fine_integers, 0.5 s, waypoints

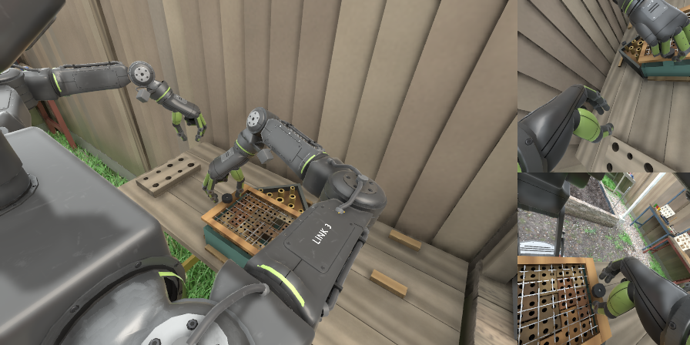R 392 98 128, 0 -1 -100, -77 64 0, 46, tips 15 16 125, 24 77 125, 7 77 125, -10 41 65, -21 39 59. L 473 326 194, 0 -1 -100, -72 70 0, 25, tips 15 -27 124, 23 -67 125, 6 -67 125, -10 -40 66, -22 -39 60. Base. Camera 37 -282 593, 63 48 -60, 61 -79 1
39159,9817,12752,13250,-28398,89,4592,1479,1629,12471,2402,7710,12541,665,7731,12508,-1009,4061,6546,-2141,3901,5938,47286,32637,19372,12179,-28897,110,2481,1490,-2688,12414,2347,-6671,12544,605,-6668,12520,-1011,-3993,6627,-2172,-3866,5971,0,0,0

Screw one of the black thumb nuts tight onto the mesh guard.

39111,9669,12094,13254,-28392,89,3598,1478,2229,12471,2401,7210,12541,665,7231,12508,-1013,4066,6565,-2102,3936,5927,47291,32645,19370,12178,-28897,102,2480,1489,-2673,12413,2343,-6683,12542,602,-6753,12524,-1018,-3999,6598,-2124,-3916,5936,15,-16,-4
